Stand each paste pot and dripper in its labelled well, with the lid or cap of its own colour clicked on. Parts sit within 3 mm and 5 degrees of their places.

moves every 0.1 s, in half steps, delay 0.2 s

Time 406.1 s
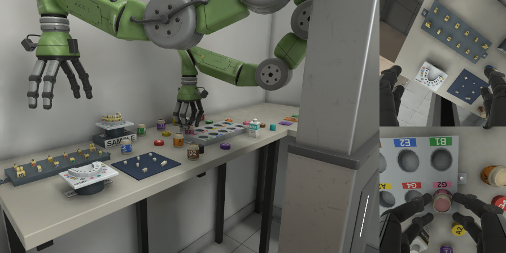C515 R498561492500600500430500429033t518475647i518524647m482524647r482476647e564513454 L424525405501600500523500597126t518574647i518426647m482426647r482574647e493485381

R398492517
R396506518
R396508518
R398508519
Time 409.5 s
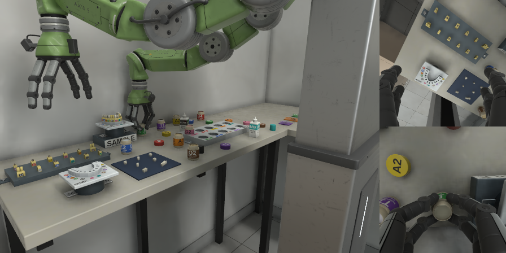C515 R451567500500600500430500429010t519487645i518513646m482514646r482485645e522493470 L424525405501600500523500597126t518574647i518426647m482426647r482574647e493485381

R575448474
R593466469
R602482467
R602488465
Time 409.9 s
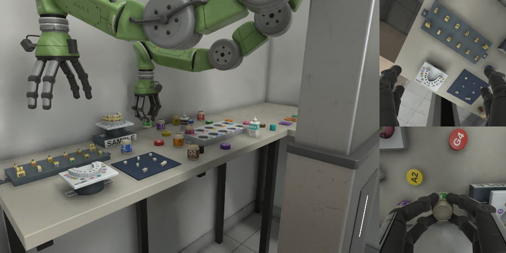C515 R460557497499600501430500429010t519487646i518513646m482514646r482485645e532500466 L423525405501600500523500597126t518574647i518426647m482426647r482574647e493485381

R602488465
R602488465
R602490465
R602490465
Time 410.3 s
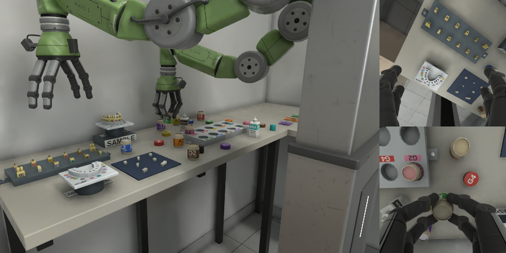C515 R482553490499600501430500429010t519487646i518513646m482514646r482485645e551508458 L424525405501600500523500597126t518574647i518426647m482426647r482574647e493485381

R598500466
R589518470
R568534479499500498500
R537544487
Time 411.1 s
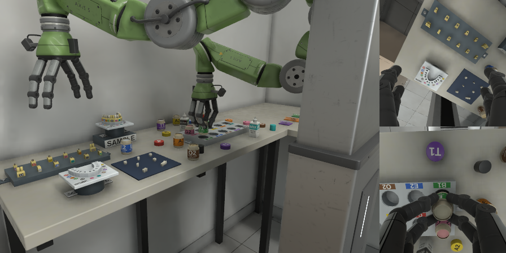C515 R512560479500600500430500429010t519487646i518513646m482514646r482485645e579514445 L424525405501600500523500597126t518574647i518426647m482426647r482574647e493485381

hold
hold
hold
hold
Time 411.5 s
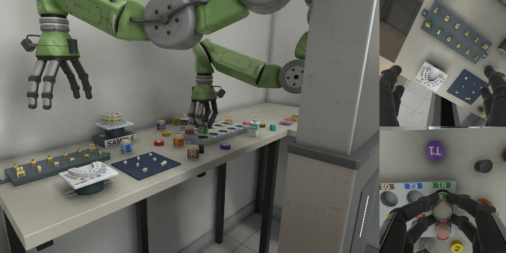C515 R512560479500600500430500429010t519487646i518513646m482514646r482485645e579514445 L424525405501600500523500597126t518574647i518426647m482426647r482574647e493485381

R502498499
hold
hold
hold
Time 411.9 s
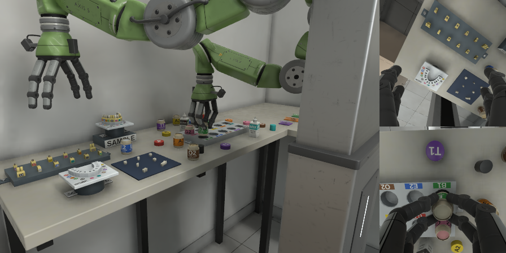C515 R512560479500600500430500429010t519487646i518513646m482514646r482485645e579514445 L424525405501600500523500597126t518574647i518426647m482426647r482574647e493485381

R502508501
R502520501
R502528501
R502532501t499511495i501485494m501482492r501517493
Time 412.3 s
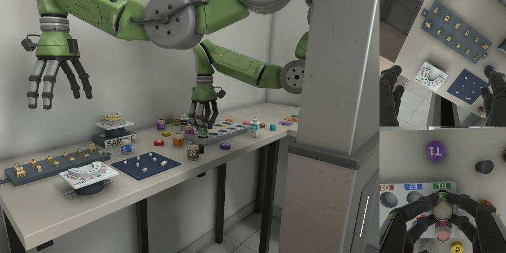C515 R512561479500600500430500429010t519487646i518513646m482514646r482485645e579514445 L424525405501600500523500597126t518574647i518426647m482426647r482574647e493485381

R501522498
R502510499t499508496i501488495m501486494r501513495
Rt500503499i500496499m500495499r500505499
Rt500499500i500501500m500501500r500499500
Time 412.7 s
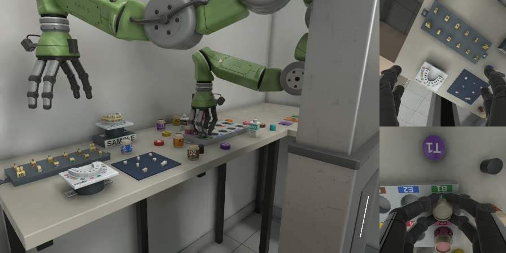C515 R512566479500600500430500429010t519487646i518513646m482514646r482485645e580515445 L424525405501600500523500597126t518574647i518426647m482426647r482574647e493485381

Rt500499500i500501500m500501500r500499500
Rt500498500i500502500m500502500r500498500
Rt500498500i500502500m500502500r500498500
Rt500493500i500506500m500505500r500494500
R502502499t499492500i500507500m500506500r500493500
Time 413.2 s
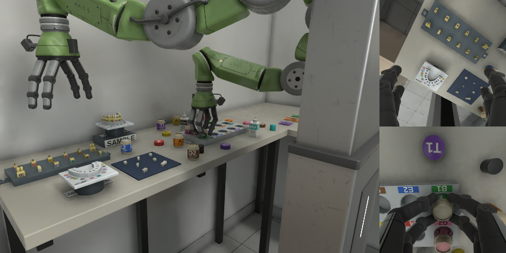C515 R512567479500600500430500429014t519485646i518515646m482516646r482483646e580515445 L424525405501600500523500597126t518574647i518426647m482426647r482574647e493485381

Rt499494501r500494501
Rt499498501i500503501r500499501
Rm500500501
hold
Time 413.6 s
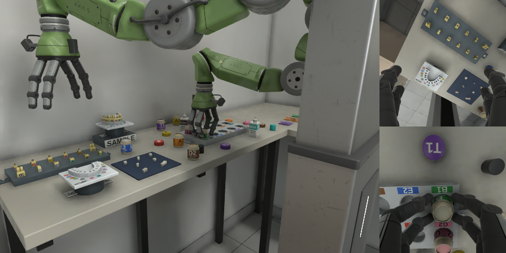C515 R512567479500600500430500429028t519477646i518522646m482522646r482477646e580515445 L424525405501600500523500597126t518574647i518426647m482426647r482574647e493485381

hold
hold
R501480498t500498500i500502500m500503500r500498500
R495458495
R475444485
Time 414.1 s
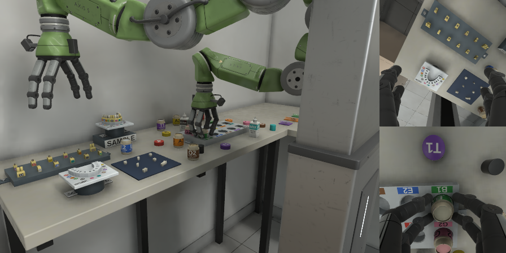C515 R512567479500600500430500429030t518477647i518523647m482522647r482478647e580515445 L424525405501600500523500597126t518574647i518426647m482426647r482574647e493485381

R448442476
R424462466r500499500
R410488458
R406502457
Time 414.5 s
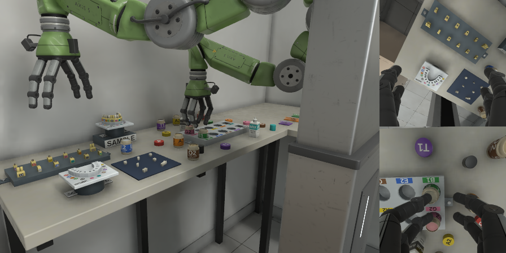C515 R504555475500600500430500429033t518475647i518525647m482525647r482476647e575513447 L424525405501600500523500597126t518574647i518426647m482426647r482574647e493485381

R406504457
R405504454
R406504455
R406506455
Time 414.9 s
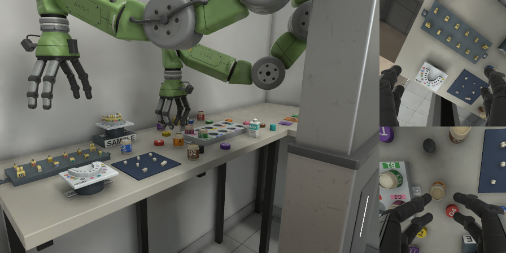C515 R483556466501600500430501429033t518475647i518525647m482525647r482475647e558512451 L423525405501600500523500597126t518574647i518426647m482426647r482574647e493485381

R406506455
R408506457
R413504461
R432502470
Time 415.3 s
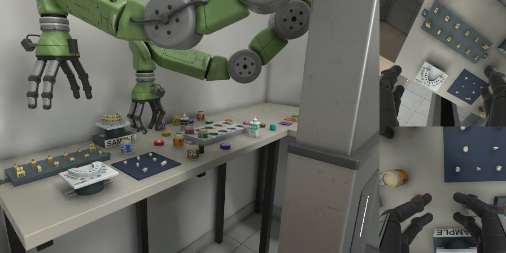C515 R462557456501600500430501429033t518475647i518525647m482525647r482475647e540507450 L424525405501600500523500597126t518574647i518426647m482426647r482574647e493485381

R454502480
R478502490
hold
hold
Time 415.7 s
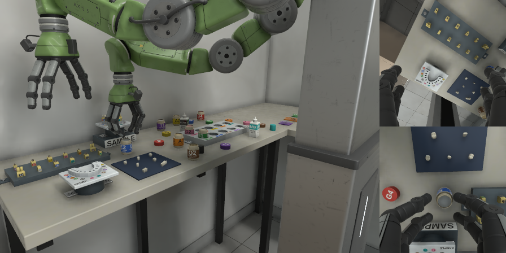C515 R448558450501600500430501429033t518475647i518525647m482525647r482475647e526500448 L423525405501600500523500597126t518574647i518426647m482426647r482574647e493485381

R504498501
hold
hold
R502516501
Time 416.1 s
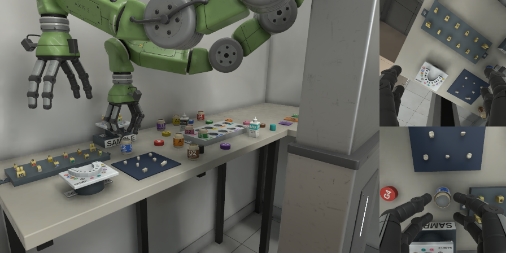C515 R448558450500600500430500429033t518475647i518525647m482525647r482475647e525499448 L424525405501600500523500597126t518574647i518426647m482426647r482574647e493485381

R504532501t500503500i500497500m500496500r500503500
R504540501t500509500i500491500m500491500r500509500
R502538501t500512500i500488500m500487500r500512500
R502526501t500502499i500497499m500496499r500503499
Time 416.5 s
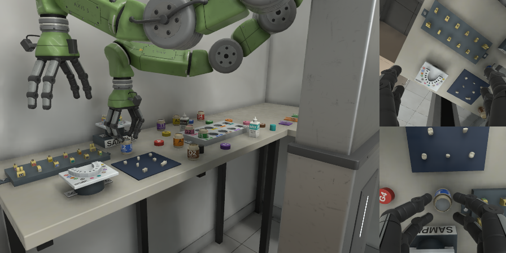C515 R448563450500600500430500429031t518477647i518523647m482524647r482476647e525500448 L423525405501600500523500597126t518574647i518426647m482426647r482574647e493485381

R504512501t500505498i500491497m500490497r500509497
R504506499t500506497i500491496m500490495r500509496
Rt500508498i500490497m500489496r500510497
Rt500508497i500490497m500489496r500510496
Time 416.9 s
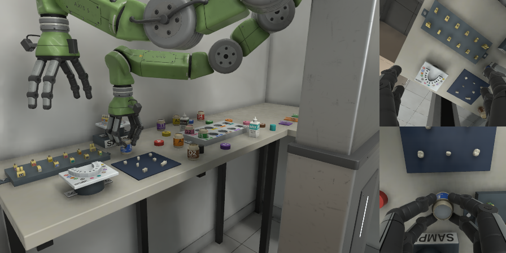C515 R448568450500600500430500429015t518484646i518515646m482516646r482484646e525500448 L424525405501600500523500597126t518574647i518426647m482426647r482574647e493485381

Rt500508497i500490496m500488496r500512496
R504498501t500509496i500488495m500487495r500513495
R506482502t500510496i500487495m500486494r500514495
R512464503i500486495m500484494r500515494
R529444514t499511496i500485494m500483493r500516493
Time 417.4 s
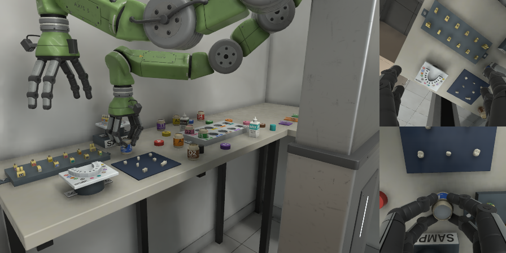C515 R448567450500600500430500429012t519486645i518514645m482515646r482485645e525500448 L424525405501600500523500597126t518574647i518426647m482426647r482574647e493485381

R553438526
R575452538
R589474546
R594486550
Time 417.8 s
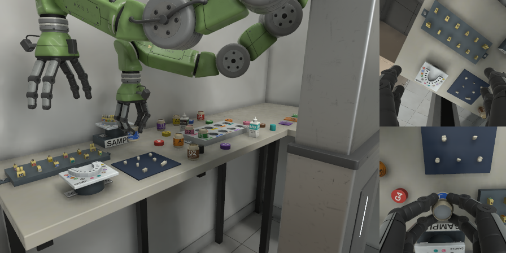C515 R456556454499600500430499429011t519487646i518514645m482514646r482485645e531503449 L423525405501600500523500597126t518574647i518426647m482426647r482574647e493485381

R594488550
R594490550
R594490550
R594490550
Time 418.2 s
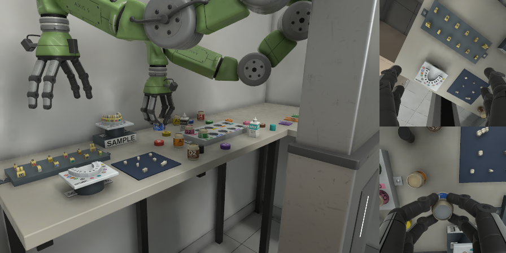C515 R475553465499600500430499429011t519487646i518514645m482514646r482485645e547509451 L424525405501600500523500597126t518574647i518426647m482426647r482574647e493485381

R594490550
R594490550
R594490550
R594492550
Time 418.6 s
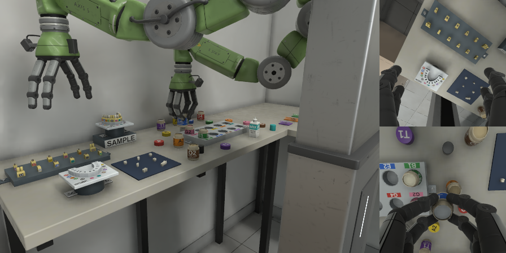C515 R495551475499600500430499429011t519487646i518514645m482514646r482485645e563511451 L424525405501600500523500597126t518574647i518426647m482426647r482574647e493485381

R593498547
R582522542t499511495i501484493m501483493r501517493
R567546534
R542552519
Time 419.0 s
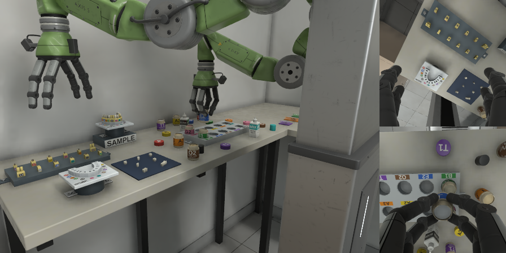C515 R515550485499600500430499429011t519487646i518514645m482514646r482485645e576511447 L424525405501600500523500597126t518574647i518426647m482426647r482574647e493485381

R517544507
R504524501
R502506501
hold
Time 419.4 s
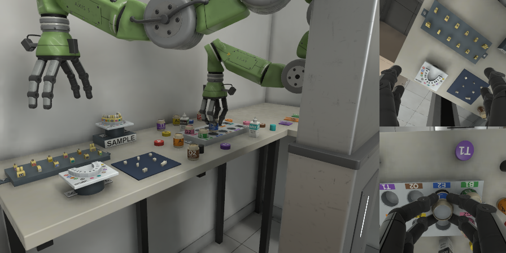C515 R522560489500600500430500429011t519487645i518514645m482514646r482486645e581513443 L424525405501600500523500597126t518574647i518426647m482426647r482574647e493485381

hold
R502508499
R502518499
R502528501
R502532501
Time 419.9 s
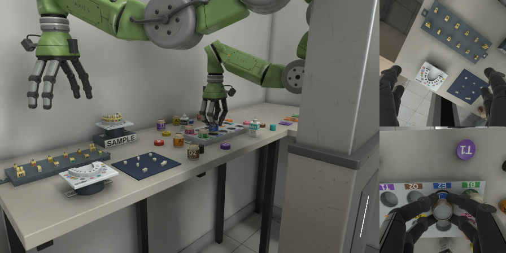C515 R522561489500600500430500429011t519487645i518514645m482514646r482486645e582514443 L424525405501600500523500597126t518574647i518426647m482426647r482574647e493485381

R502522501i501484493m501483493r501516493
R502510499t499508496i501488495m501487495r501512495
Rt500503499i500496499m500495499r500504499
Rt500499500i500501500m500501500r500499500
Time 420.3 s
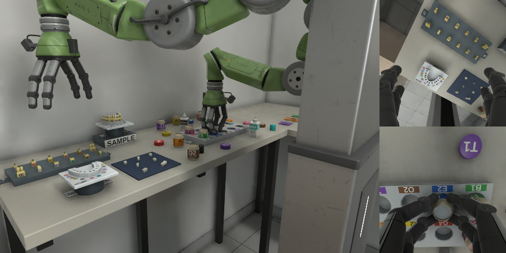C515 R522567490500600500430500429011t519487645i518513645m482514646r482486645e582515443 L424525405501600500523500597126t518574647i518426647m482426647r482574647e493485381

Rt500499500i500502500r500499500
Rt500498500i500502500m500502500r500499500
Rt500498500i500502500m500502500r500498500
Rt500495500i500505500m500505500r500495500
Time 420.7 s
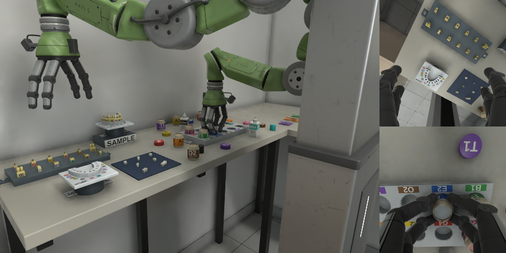C515 R522567490500600500430500429014t519485645i518515645m482516646r482484645e582515443 L424525405501600500523500597126t518574647i518426647m482426647r482574647e493485381

Rt499493501i500507501m500506501r500494501
Rr500494501
Rt500498501i500503501r500498501
Rm500501500
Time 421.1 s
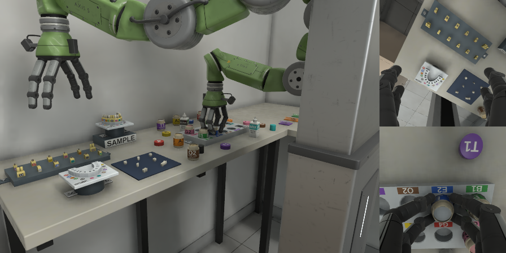C515 R522567489500600500430500429024t519480646i518519645m482520646r482480646e582515442 L424525405501600500523500597126t518574647i518426647m482426647r482574647e493485381

hold
hold
R501484498
R497466495t500497500i500502500m500502500r500498500
R483450487
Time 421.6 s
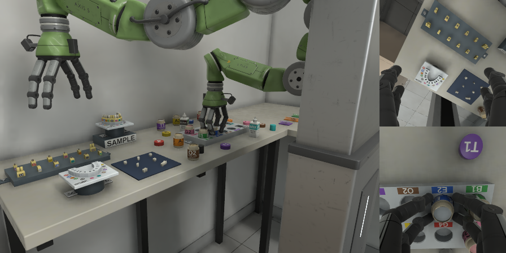C515 R522567489500600500430500429029t519478647i518523646m482523647r482477647e582515442 L424525405501600500523500597126t518574647i518426647m482426647r482574647e493485381

R467442477i500502500r500498500
R448460463
R432484451
R425500447
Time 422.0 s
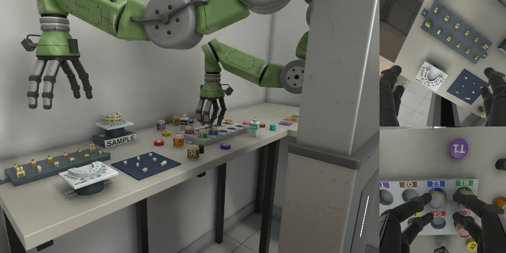C515 R518558487500600500430500429033t519475647i518524646m482524647r482476647e580513444 L424525405501600500523500597126t518574647i518426647m482426647r482574647e493485381

R423508447
R427510448
R434508452
R450506464
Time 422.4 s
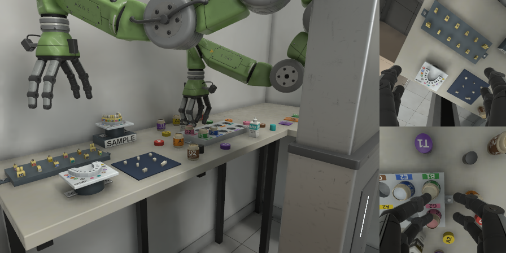C515 R502557476501600501430501429034t519475647i518525647m482525647r482475647e571513449 L424525405501600500523500597126t518574647i518426647m482426647r482574647e493485381

R467504477
R485502488
hold
hold
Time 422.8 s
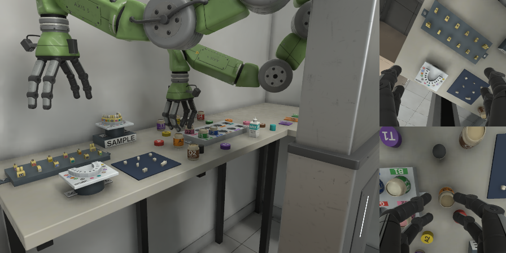C515 R490558468501600500430501429034t519475647i518525647m482525647r482475647e563513450 L424525405501600500523500597126t518574647i518426647m482426647r482574647e493485381

hold
hold
R502514499
R501532496t500503500i500497500m500497500r500503500
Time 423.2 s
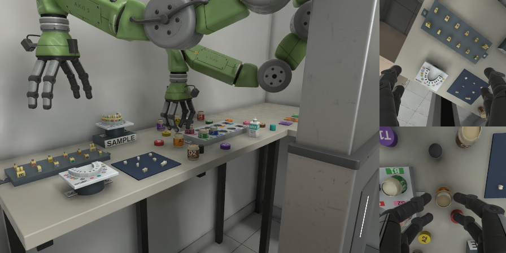C515 R490558468500600500430500429034t519475647i518525647m482525647r482475647e563514450 L424525405501600500523500597126t518574647i518426647m482426647r482574647e493485381

R501540496t500509500i500492500m500491500r500509500
R502538499t500512500i500488500m500488500r500512500
R504526499t500502499i500498499m500497499r500503499
R502512501t500506498i500491497m500491497r500509497
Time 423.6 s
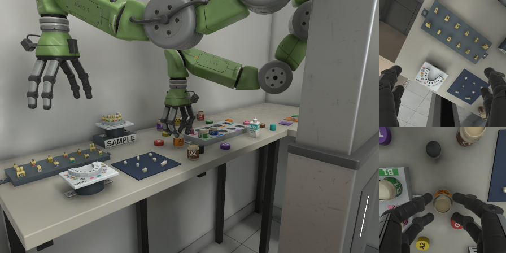C515 R490564467500600500430500429028t519478647i518522647m482522647r482478647e563515450 L424525405501600500523500597126t518574647i518426647m482426647r482574647e493485381

R502506501t500509496i500485494m500485494r500515494
Rt500513495i500481493m500481492r500519492
hold
Rm500484493
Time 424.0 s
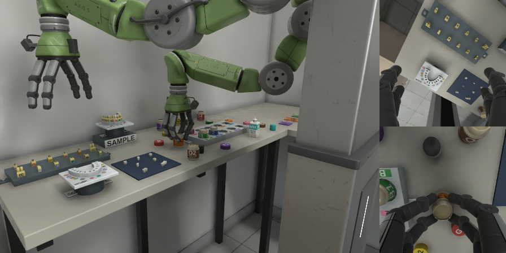C515 R490568467500600500430500429014t519485646i518515645m482514646r482485646e564515449 L424525405501600500523500597126t518574647i518426647m482426647r482574647e493485381

R504498499
R504484501
R505464503
R513440514
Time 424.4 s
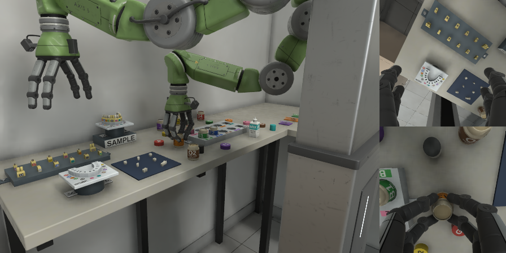C515 R490568467500600500430500429012t519486645i518514645m482513645r482486645e564515449 L424525405501600500523500597126t518574647i518426647m482426647r482574647e493485381

R525430529
R540442552
R552464570
R558484577
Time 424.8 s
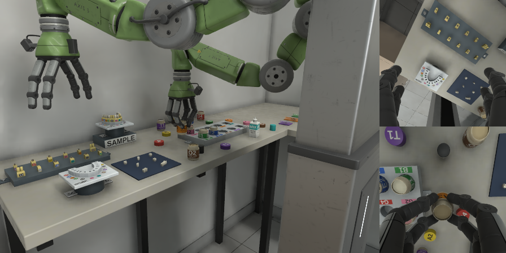C515 R493555472499600500430500429012t519486645i518514645m482513645r482486645e564514450 L424525405501600500523500597126t518574647i518426647m482426647r482574647e493485381

R559494582
R561498582
R562500580
R560500580
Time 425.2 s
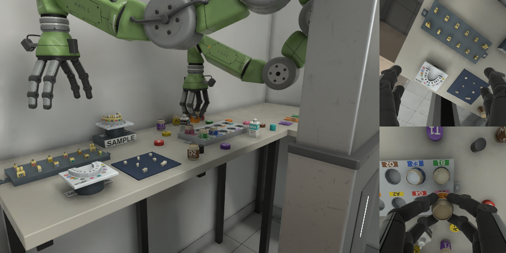C515 R505552489499600499430499429012t519486645i518514645m482513645r482486645e569512451 L424525405501600500523500597126t518574647i518426647m482426647r482574647e493485381

R562500580e503488511 Le500502500
R561500582e500488516 Le500504500
R560502580
R555516574
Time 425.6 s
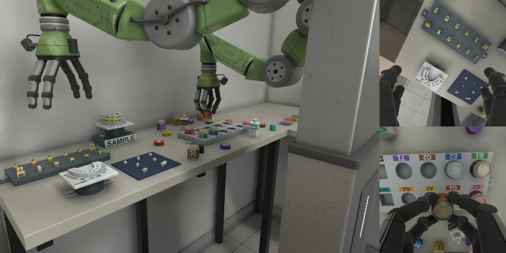C515 R518552506500600499430499429012t519486645i518514645m482513645r482486645e570510453 L424525405500600500523500597126t518574647i518426647m482426647r482574647e493486381

R549526567
R531534541
R514534516
R504522501
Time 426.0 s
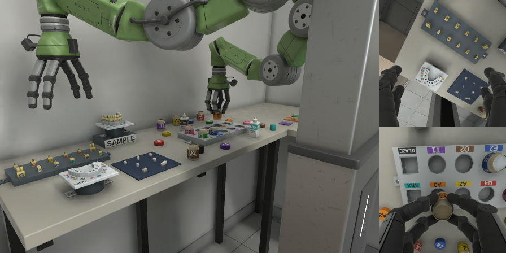C515 R529556522500600499430499429012t519486645i518514645m482513645r482486645e570510458 L424525405501600500523500597126t518574647i518426647m482426647r482574647e493486381

R501506498502502501500
R501498498
hold
R502502499e499514502
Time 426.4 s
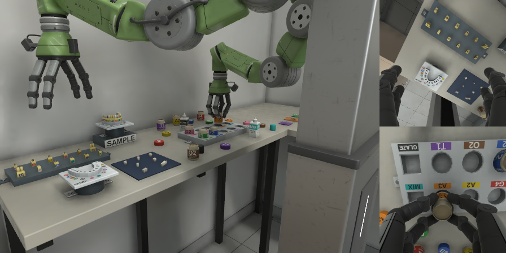C515 R530560523500600500429500430012t519486645i518514645m482513645r482486645e570511458 L424525405501600500523500597126t518574647i518426647m482426647r482574647e493486381

R500508500e497514503
R498516501
R498522501
R501530498
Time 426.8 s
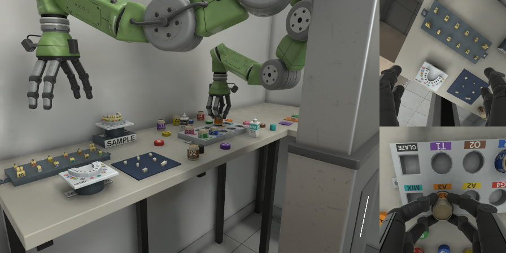C515 R530562523500600500429500430012t519486645i518514645m482513645r482486645e570513458 L424525405500600500523500597126t518574647i518426647m482426647r482574647e493487381

R501522496
R501510498t499507497i501489496m501491497r501510496
Rt500502499i500496499m500497499r500504499
Rt500499500i500501500m500501500r500499500
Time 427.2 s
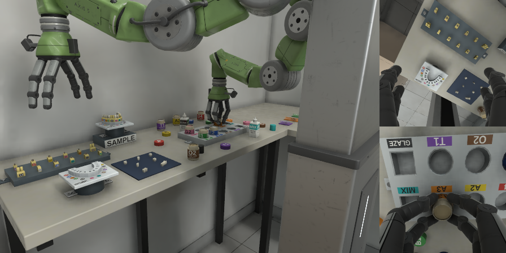C515 R529567523500600500429500430012t519486645i518514645m482513645r482486645e570514458 L424525405501600500523500597126t518574647i518426647m482426647r482574647e493486381

Rt500499500i500501500m500501500r500499500
Rt500498500i500502500m500502500r500499500
Rt500498500i500502500m500502500r500498500
Rt500496500i500504500m500504500r500496500
R502500499t500496500i500504500m500504500r500496500
hold
